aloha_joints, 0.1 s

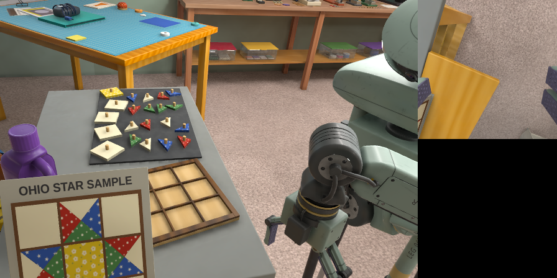R joints -75 115 56 116 51 106 126, 558 41 251, 0 0 -100, 0 100 0, 120. Torso joints 571. Base. Camera 949 219 750, -56 -63 -53, -78 63 7
[-1.309, 2.003, 0.972, 2.023, 0.897, 1.852, 2.194, 1.00, 0.571, 0.000, 0.000, 0.000]

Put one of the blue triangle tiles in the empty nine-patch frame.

[-1.310, 2.002, 0.972, 2.023, 0.897, 1.852, 2.195, 1.00, 0.571, -0.009, -0.033, -0.032]
